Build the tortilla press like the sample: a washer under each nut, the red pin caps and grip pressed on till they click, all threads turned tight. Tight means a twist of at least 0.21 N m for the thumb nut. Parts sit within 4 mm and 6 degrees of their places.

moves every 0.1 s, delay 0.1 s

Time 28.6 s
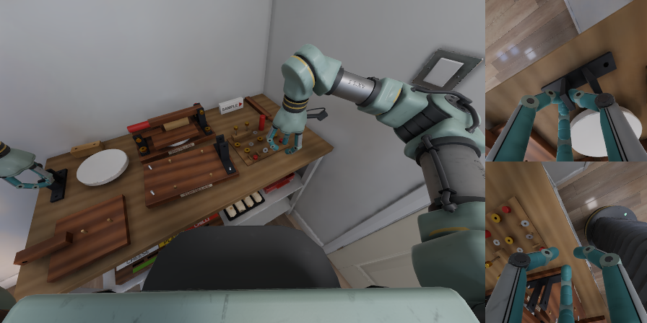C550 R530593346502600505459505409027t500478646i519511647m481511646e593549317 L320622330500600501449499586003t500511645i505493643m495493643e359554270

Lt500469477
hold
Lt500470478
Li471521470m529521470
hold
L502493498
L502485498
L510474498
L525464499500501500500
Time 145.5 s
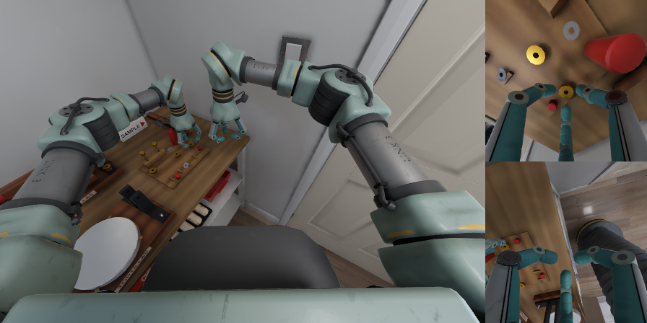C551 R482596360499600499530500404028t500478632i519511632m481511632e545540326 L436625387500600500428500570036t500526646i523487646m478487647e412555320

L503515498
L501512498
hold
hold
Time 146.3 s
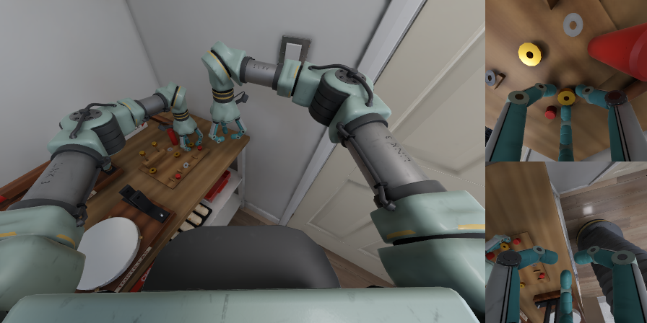C551 R482596360499600499530500404028t500478632i519511632m481511632e545540326 L437631387500600500428500570033t500525646i522487646m479488647e414558320

Lt500496500i496502500m504503500
Lt500501500i501500500m504503500
Lt500496499i496502498m505503498
Lt500493497i491505495m508504495
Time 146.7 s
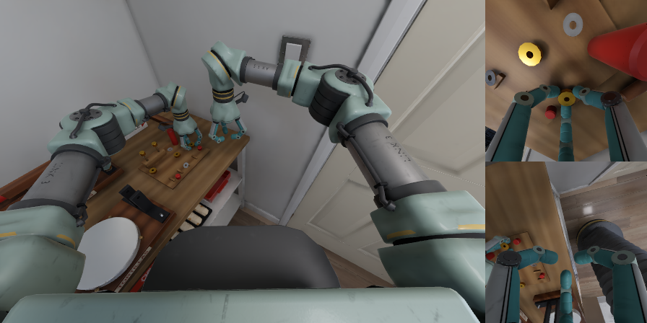C551 R482596360499600499530500404028t500478632i519511632m481511632e545541327 L437631387500600500428500570025t500521646i518490647m482490647e414558320

Li492504497m506503497
Lt500493497i492505496m507504496
Lt500492497i491506496m509505496
Li490506495m510506495
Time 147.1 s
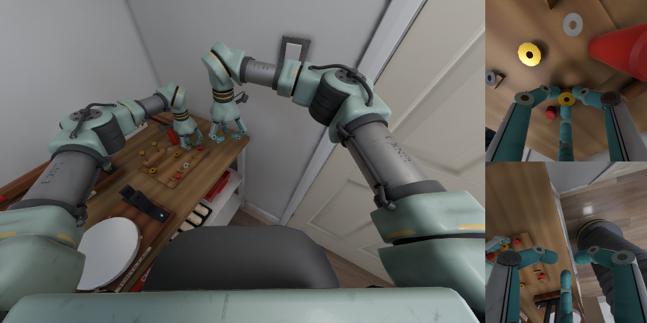C551 R482596360499600499529500404028t500478632i519511632m481511632e545540326 L437631387500600500428500570022t500519646i516491646m483490646e414558320

Lt500492497
Li490507495m510507495
Lt500491496
Li489507495
Lm511507494
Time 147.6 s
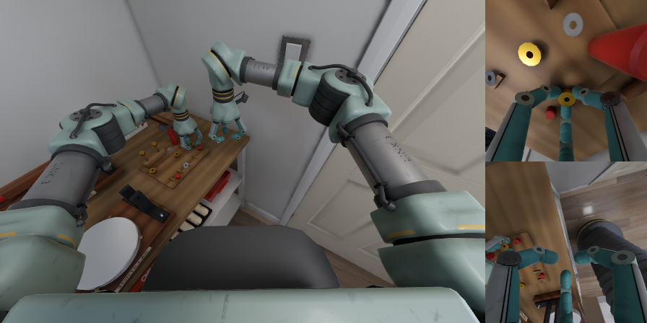C551 R482596360499600499530500404028t500478632i519511632m481511632e545540326 L437631387500600500428500570022t500519646i516491646m483490646e414558320

Lt500490496
Li489507494m512507494
L501497497i488507494m512508494
Lt500489495i488508493
Lm512508493
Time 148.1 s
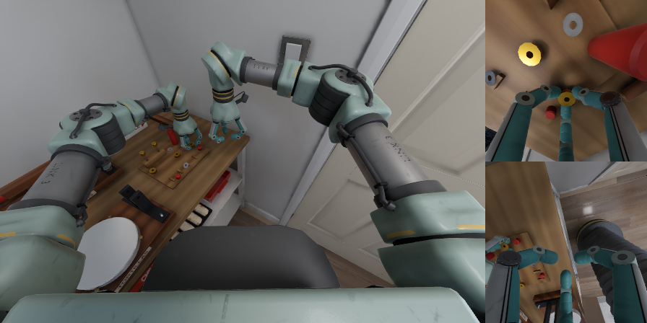C551 R482596360499600499530500404028t500478632i519511632m481511632e545540326 L437631387500600500428500570022t500519646i516491646m483490646e414558320

hold
Li488508493m513508493
Lt500488494i487508493
Lm513509493
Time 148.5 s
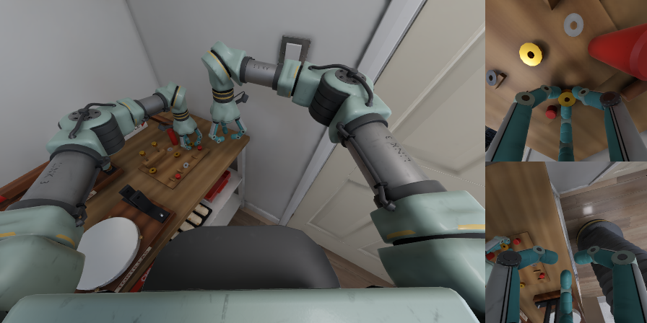C551 R482596360499600499530500404028t500478632i519511632m481511632e545540326 L437630386500600500428500570021t500519646i516491646m483491646e414558320

L501495498
L501488498
L500478493
L497468485500501500500
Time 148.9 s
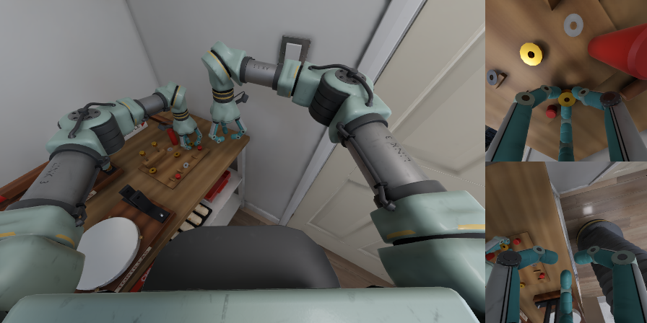C551 R482596360499600499530500404028t500478632i519511632m481511632e545540326 L437630386500600500428500570021t500519646i515491646m483491646e413558320

L494463473500502500500
L490463460500503500500
L487466450500503500500
L485468445500504500500
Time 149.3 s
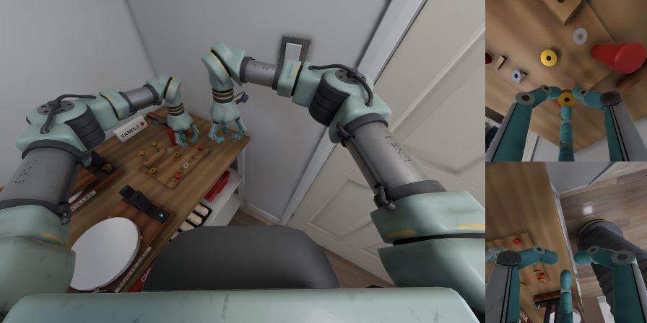C551 R482596360499600499530500404028t500478632i519511632m481511632e545540326 L435620380500600500429500571021t500519646i515491646m483491646e404551317

L486472446
L488475452500503500500
L492481463
L496487477499502500500
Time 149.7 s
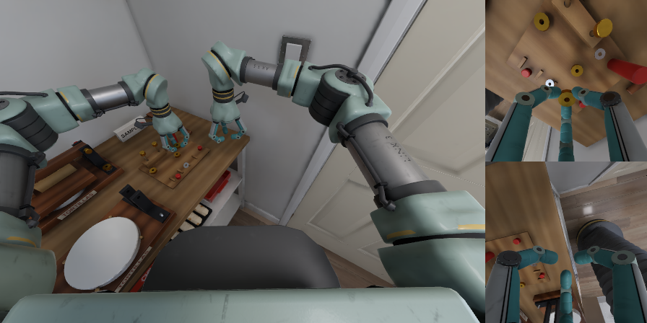C551 R483596360499600499530500404028t500478632i519511632m481511632e546541327 L431611365500600501432499573021t500519646i515491646m483491646e389545308

L499493488
hold
hold
hold
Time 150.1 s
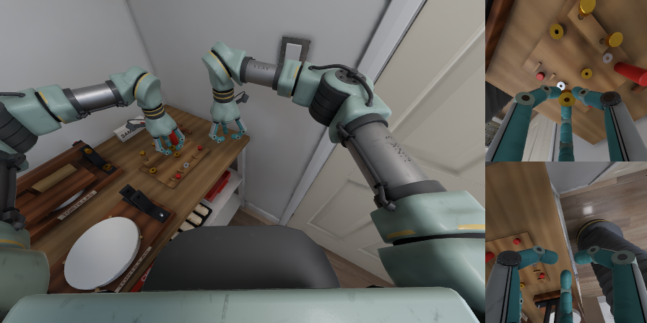C551 R483596360499600499530500404028t500478632i519511632m481511632e546541327 L429609359500600500433500574021t500519646i515491646m483491646e385544305

hold
B500500503
B500500510
B500500522
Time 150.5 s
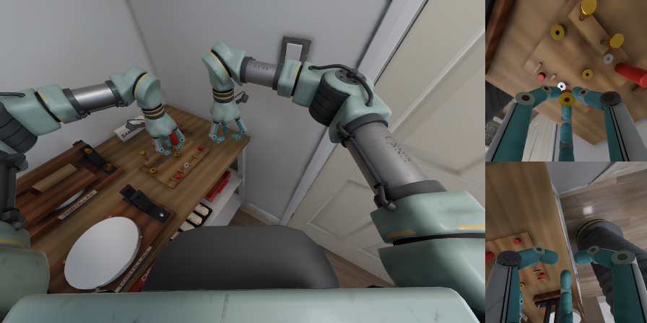C551 R483596360499600499530500404028t500478632i519511632m481511632e546541326 L429609359500600500433500574021t500519646i515491646m483491646e385544305

B500499535
B500499546
B500499556
B500499564
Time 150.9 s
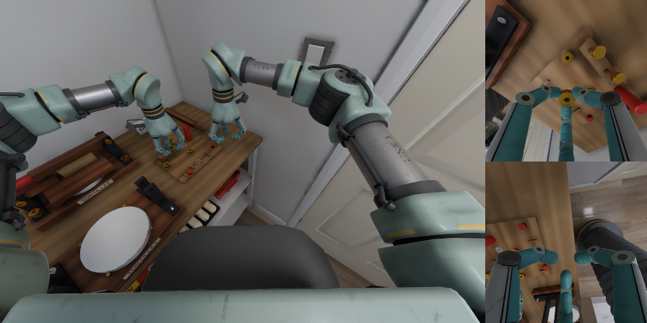C551 R482596360499600499530500404028t500478632i519511632m481511632e547541326 L429609359500600500433500574021t500519646i515491646m483491646e386544306

B500499572
B500499577
B500499580
B500499581
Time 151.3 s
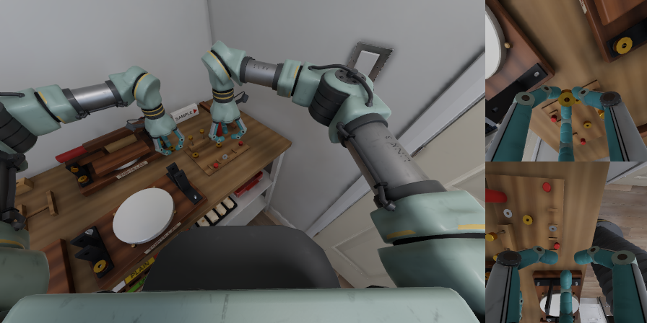C551 R483596360499600499530500404028t500478632i519511632m481511632e548541325 L429609359500600500433500574021t500519646i515491646m483491646e387544307

B500499581
B500499579
L501498499 B500499575
B500499568
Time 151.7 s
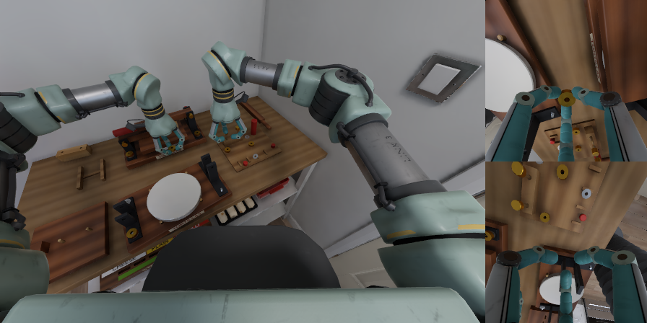C551 R483596360500600499530500404028t500478632i519511632m481511632e549541325 L429609359500600500433500574021t500519646i515491646m483491646e387544307

B500499560
B499499551
B499499541
B500499529
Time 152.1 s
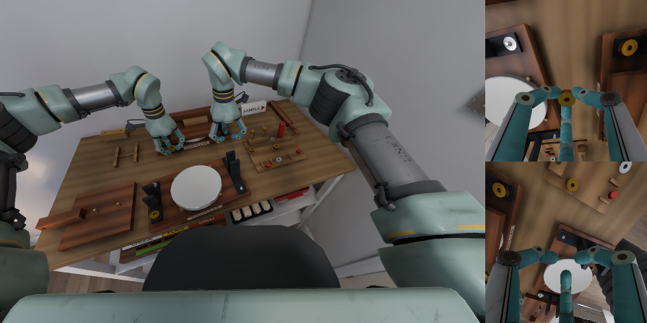C551 R483596360500600499530499404028t500478632i519511632m481511632e547540326 L429609359500600500433500574021t500519646i515491646m483491646e386544306

B501500517
hold
hold
hold
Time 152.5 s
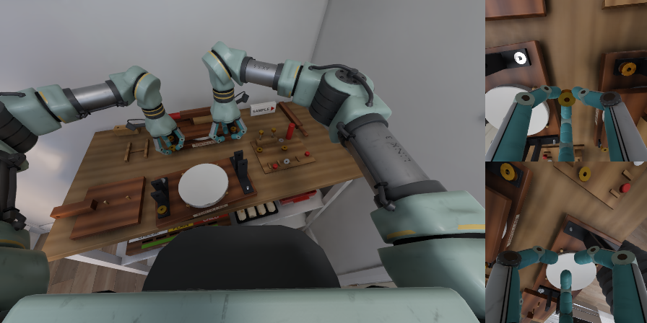C551 R483596360500600499529500404028t500478632i519511632m481511632e546541327 L429609359500600500433500575021t500519646i515491646m483491646e385544304

hold
hold
hold
hold
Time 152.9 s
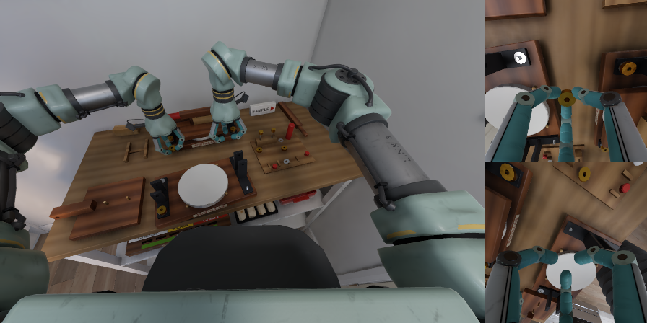C551 R483596360499600499530500404028t500478632i519511632m481511632e546541327 L429609359500600500433500574021t500519646i515491646m483491646e385544305

Lt499487494i488509493
hold
hold
L496495481500501500500
L490491463500502500500
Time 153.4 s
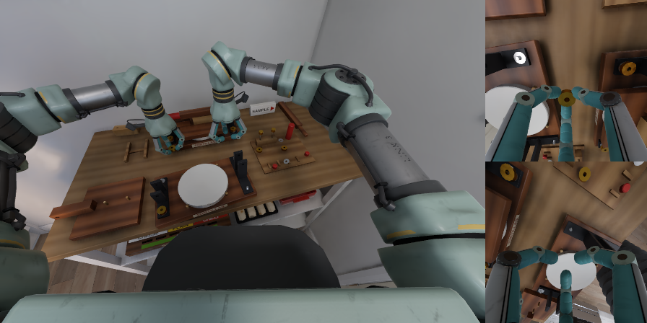C551 R483596360499600499530500404028t500478632i519511632m481511632e546541327 L429609359500600500433500575021t500519646i516492646m483491646e385544304

L483487443500503500500
L480487432501504500500
L482501436500504500500
L486519447500504500500
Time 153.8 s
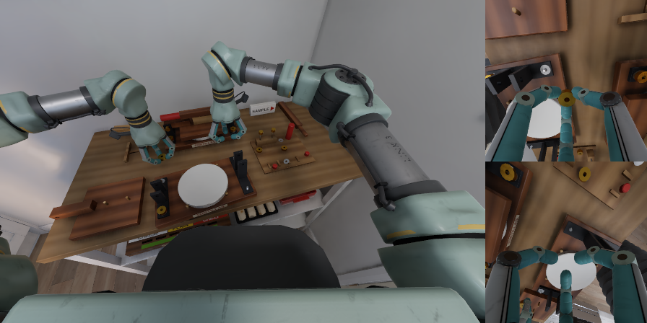C551 R483596360499600499530500404028t500478632i519511632m481511632e546541327 L424606343500600501436499577021t500519646i516492646m483491646e375542295

L492534466
L496539482
L499529493
L500517497
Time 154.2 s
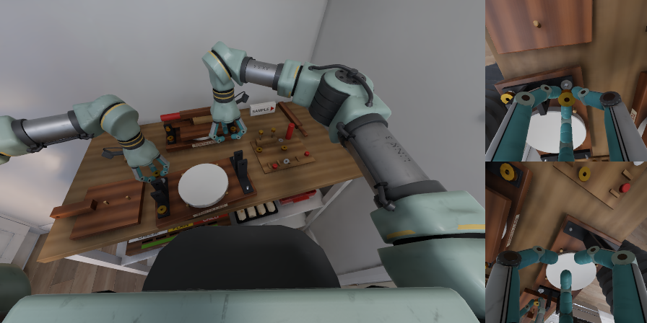C550 R483596360499600499530500404028t500478632i519511632m481511632e546541327 L421615333500600501438499578021t500519646i516492646m483491646e368547287

hold
hold
hold
L501498499
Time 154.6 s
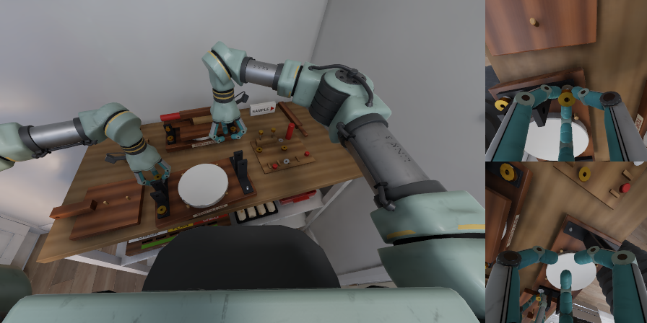C550 R483596360499600499530500404028t500478632i519511632m481511632e546541327 L421618332500600500438500579021t500519646i516492646m483491646e368549287

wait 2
L502498500
hold
L501498500
L501498500
hold
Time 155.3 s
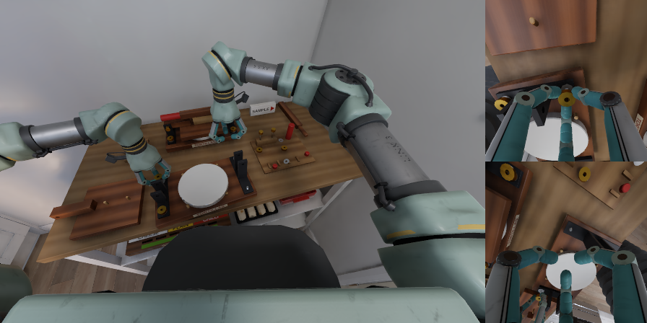C550 R483596360499600499530500404028t500478632i519511632m481511632e546541327 L421618333500600500438500578021t500519646i516492646m483491646e368549287

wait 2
L501499498
L501501498
L501503498t499487493i488507493m512510493
L501504498
L501505498
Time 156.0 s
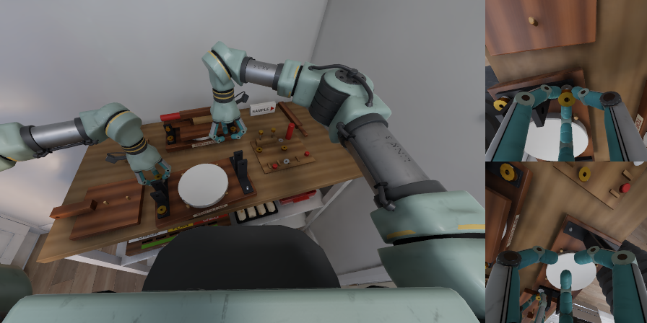C550 R483596360499600499530500404028t500478632i519511632m481511632e546541327 L421619333500600500438500579021t500519646i516492646m483491646e368550287

L501505498
L501505499
L501505499
hold
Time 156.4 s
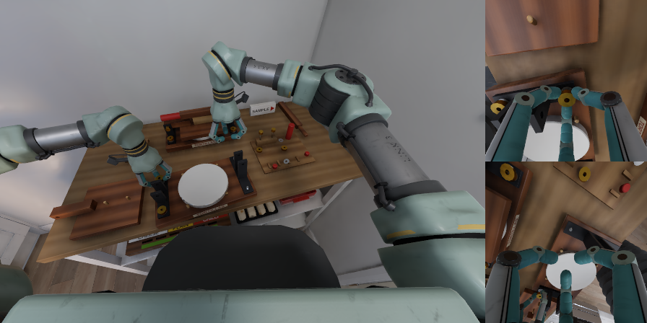C550 R483596360499600499530500404028t500478632i519511632m481511632e546541327 L421621332500600500438500578021t500518645i515491645m482491646e368551287

Lt499487495i489508495m515509493
L501498499
Lt499487494
hold
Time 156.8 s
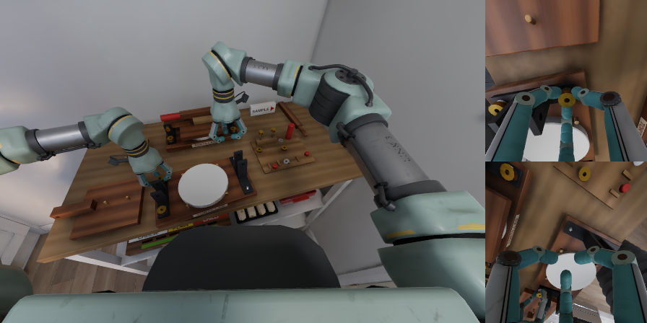C550 R483596360499600499530500404028t500478632i519511632m481511632e546541327 L421621333500600501438500578021t500518646i515492646m482491646e368551287

hold
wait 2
L501499498500512500500t499484492i484511491m519512489
L501499498500525500500t499474483i471518478m532519476
L502499498500536500500t499466475i463522465m540523463
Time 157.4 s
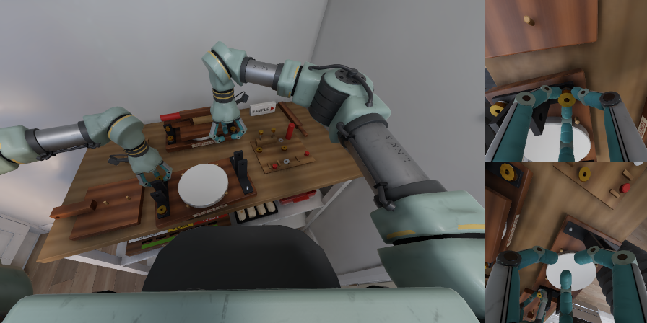C550 R483596360499600499530500404028t500478632i519511632m481511632e546541327 L421621333500600500442500581020t500518645i514492646m482491646e368551287

L502499499500540500500t499473483i471518477m533518475
L502499498500536500500t500491496i490506494m513507494
L502499498499529500500t500502501i501499501m499500501
L501499498499510500500t500503501i502498501m498499501
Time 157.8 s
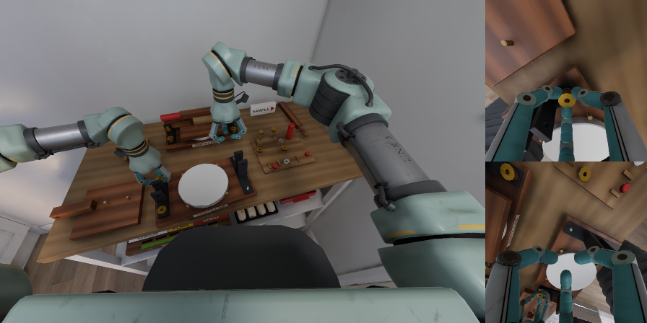C551 R483596360500600499530500404028t500478632i519511632m481511632e546541327 L421621333500600500478500597020t500518645i514493645m482491646e369550287

L499499498498492500500t500503500i503498500m497498500
L498499498497478500500t500503500i504497500m496497500
L497499498497472500500t500510500i510493500m492494500
L497498498497469501500t500510500i509494501m494495500
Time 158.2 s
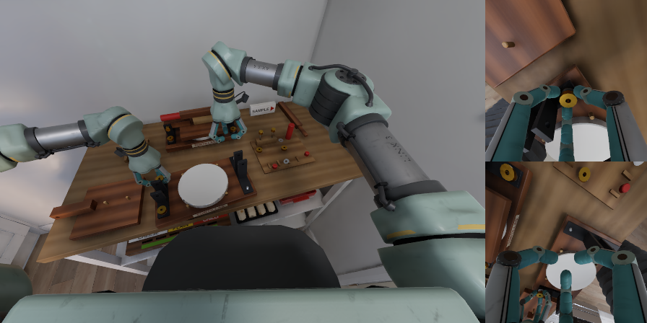C550 R483596360499600499529500404028t500478632i519511632m481511632e546541327 L420622332500600498472502596029t500523646i518490646m478489646e368550287

L497498498497469501500t500507500
L497498498497469500500
L497498497497471500500i502499500
L495498492497479500500
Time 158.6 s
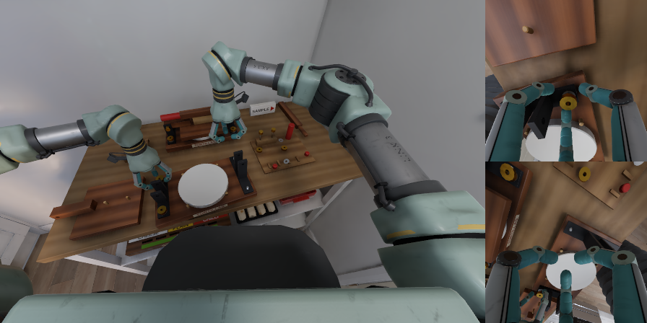C550 R483596360499600499530500404028t500478632i519511632m481511632e546541327 L419621332501600495442505582045t500531646i526485646m473485647e368551287

L494498486
L491498482499495500500m501500500
L487499482500498500500
L483499487m503501499
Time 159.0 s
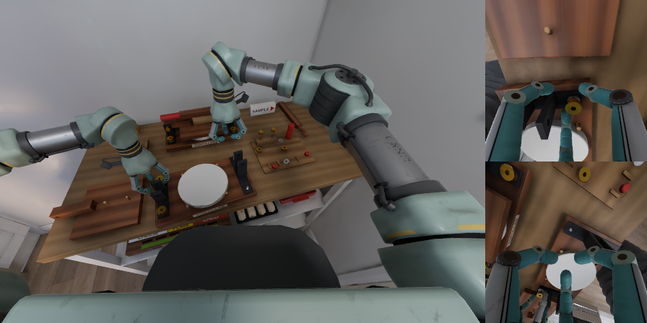C551 R483596360499600499530500404028t500478632i519511632m481511632e546541327 L417621328502600493431507572048t500531646i527484646m471483647e366552284

L480499494m504503499
L481499504
L484498512
L490498519m501504499e505495510
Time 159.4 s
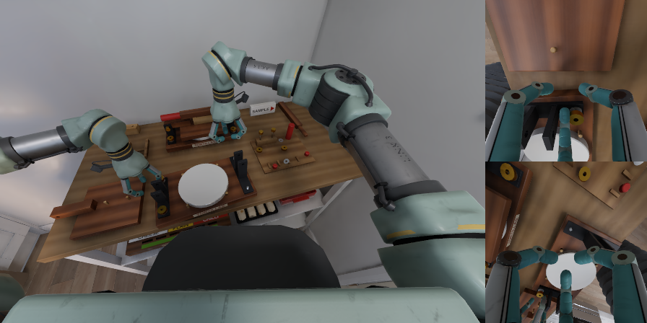C550 R483596360499600500530500404028t500478632i519511632m481511632e546541327 L411621327503600493431507572047t500531646i527484646m475481646e363552279

L497499522m499505500
L506499522m495507500
L514499519m491505502
L521500511m489501503
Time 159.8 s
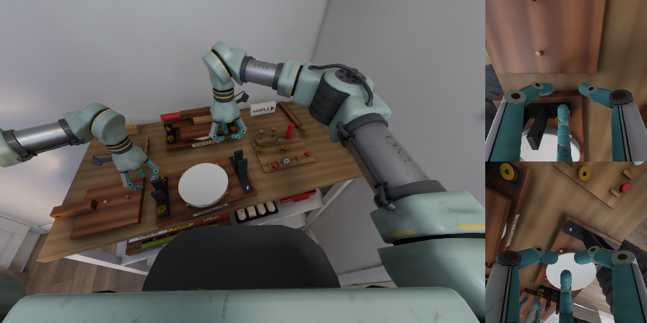C550 R483596360500600499530500404028t500478632i519511632m481511632e546540327 L410621333503600493431507572040t500531646i527484646m483486643e365550282

L523500502m487499504
L522500492m488495504
L517499485m489494503
L512498481m493492502
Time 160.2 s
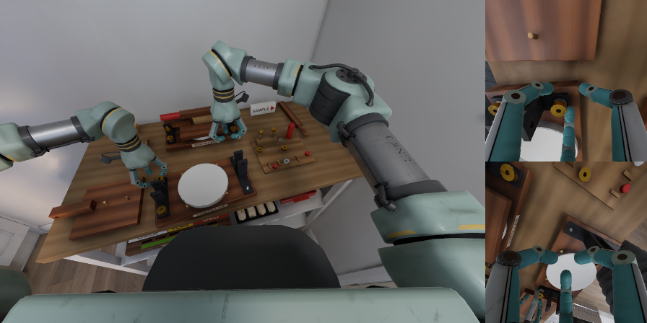C551 R483596360499600499530500404028t500478632i519511632m481511632e546540326 L415621334502600493431506572046t500531646i527484646m471492646e367550285

L506499478m497491501
L499499478m502493500
L492499481m506496500
L485499488m506499499
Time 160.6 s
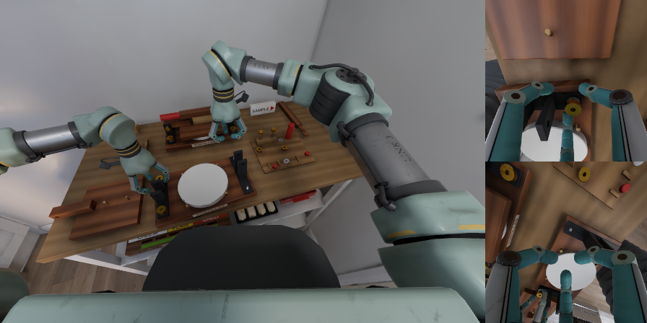C550 R483596360499600499530500404028t500478632i519511632m481511632e546540327 L417621328502600493431506572052t500531646i527484646m465482648e366551284

L481499495m507501499
L481498504m506503499
L484498512m505504499
L491498518m503505499
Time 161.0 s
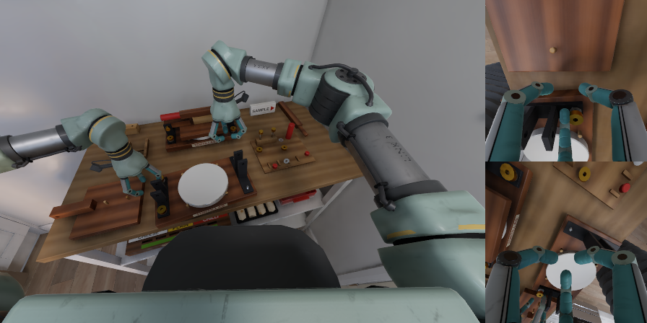C550 R483596360499600499530500404028t500478632i519511632m481511632e546540327 L411621327503600493431507572048t500531646i527484646m473480647e363551279

L497499522m502506499
L506499522m497508500
L514500519m492506501
L521500511m489504502
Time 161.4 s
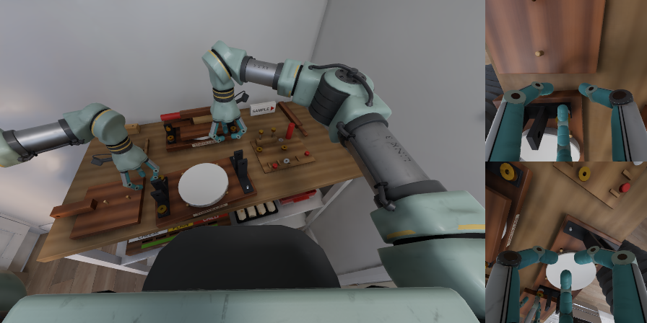C550 R483596360499600500530500404028t500478632i519511632m481511632e546540327 L410621333503600493431507572041t500531646i527484646m483485644e365550282

L523500501m487500503
L521500492m488496503
L517499486m489495503
L512499487m492495502
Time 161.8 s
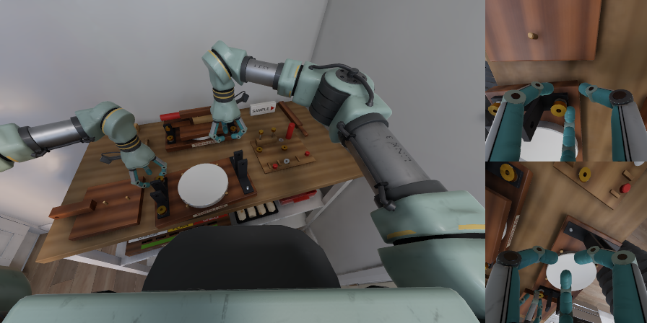C551 R483596360499600499530499404028t500478632i519511632m481511632e546540326 L415621334502600493431506572046t500531646i527484646m471492645e367551285

L507499490m496493502
Lm501494501
Lm504496500
Lm505497500
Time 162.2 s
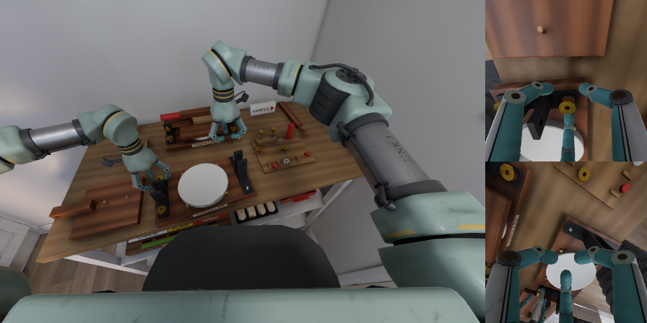C550 R483596360499600499530500404028t500478632i519511632m481511632e546540327 L417621331502600493431506572051t500531646i527484646m465486648e367551286

Lm506497500
L501498498m508497499
L501498493m508498499
L501498488500501500500m509499498
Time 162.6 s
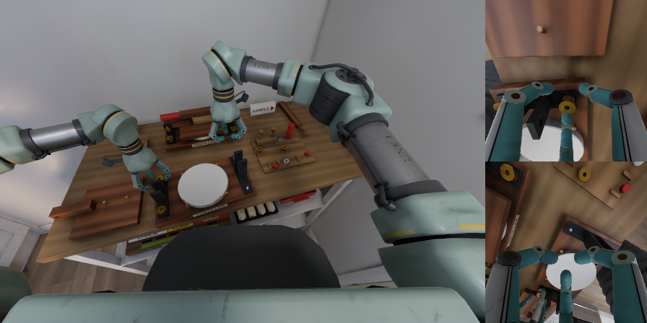C551 R483596360499600499530500404028t500478632i519511632m481511632e546540327 L417621331502600493431507572050t500531646i527484646m468482648e367551285

L496498484m509501498
L491498484m508503498
L484498488m505503499
L481498495m502504499
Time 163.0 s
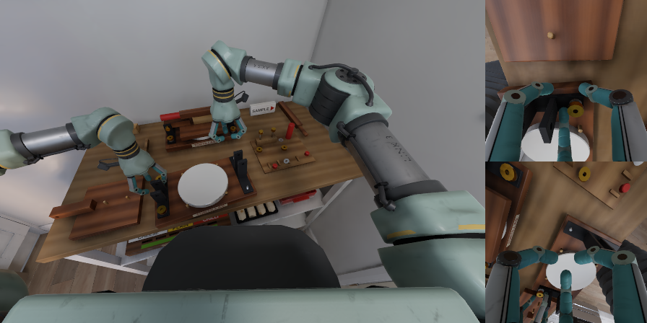C550 R483596360499600499530500404028t500478632i519511632m481511632e546540327 L416621327502600493432507573046t500531646i527484646m476482646e365551283

L481498504m497502500
L485499512
L491499518m495502501
L498499522m495502501
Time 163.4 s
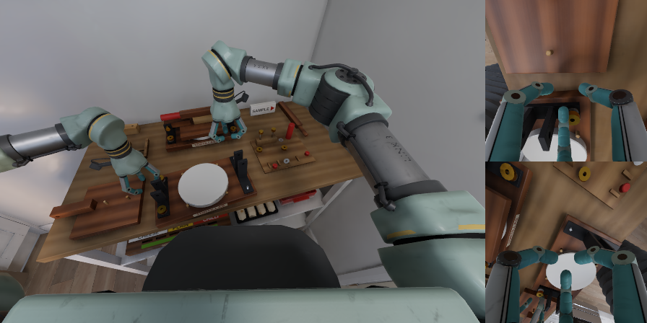C550 R483596360499600500530500404028t500478632i519511632m481511632e546540327 L410621328503600493432507573045t500531646i527484646m478481645e363551280

L506500522m493502502
L514500519m490502502
L521500510m487500503
L524501501m484500504
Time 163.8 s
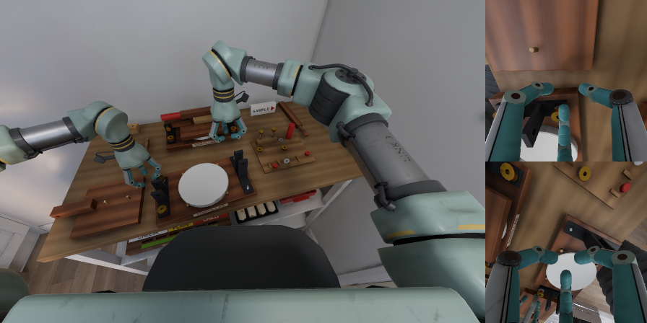C550 R483596360500600499530500404028t500478632i519511632m481511632e546540327 L411621335503600493432507573041t500531646i527484646m481487644e366551283

L522500491m484497504
L517499484m488495503
L510498481m493497501
L504498480m505498499
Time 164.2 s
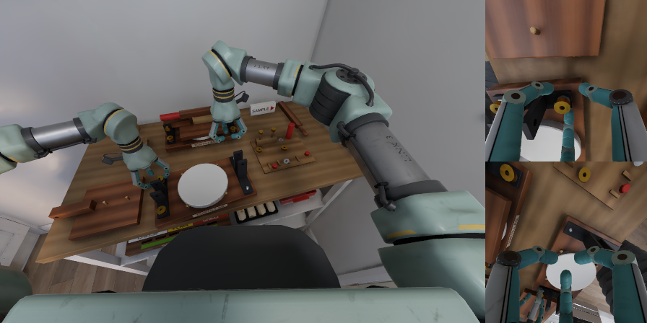C551 R483596360499600499529500404028t500478632i519511632m481511632e546540327 L417621332502600493432507573051t500531646i527484646m465486648e367551286

L497499481m508499498
L491499483m508501498e492496488
L484499488m509501498e491497485
L481498495m508502499e493495489
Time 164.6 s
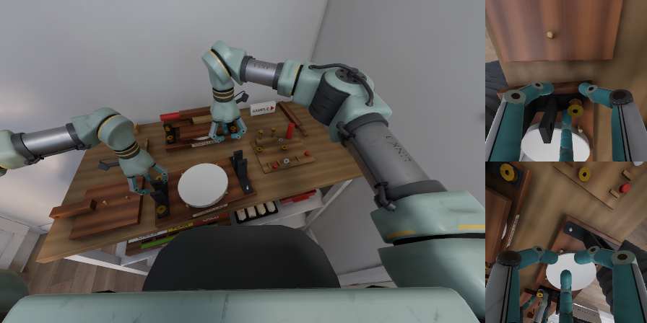C551 R483596360499600499530500404028t500478632i519511632m481511632e546540327 L416621327502600493432507573050t500531646i527484646m468482647e365551283

L480499503m508503499e496497493
L483499512m506505499e501500501
L490499518e505499509
L498499522e510501516
